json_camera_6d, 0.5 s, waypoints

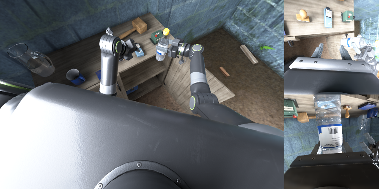R 112 -306 678, -84 -39 38, -52 79 -32, 59. L -50 -229 620, 33 -20 92, 83 -41 -38, 55. Camera 1555, 0 -36 -93
{"right": {"position": [0.112, -0.306, 0.678], "rotation": [0.176, 0.469, 0.865, -0.519, 0.791, -0.323], "gripper": 0.059}, "left": {"position": [-0.050, -0.229, 0.620], "rotation": [-0.452, -0.892, -0.031, 0.830, -0.408, -0.380], "gripper": 0.055}}

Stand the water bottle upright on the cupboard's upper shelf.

{"right": {"position": [0.112, -0.307, 0.677], "rotation": [0.176, 0.469, 0.866, -0.518, 0.792, -0.323], "gripper": 0.053}, "left": {"position": [-0.148, -0.064, 0.642], "rotation": [-0.585, -0.810, -0.028, 0.718, -0.502, -0.481], "gripper": 0.056}}
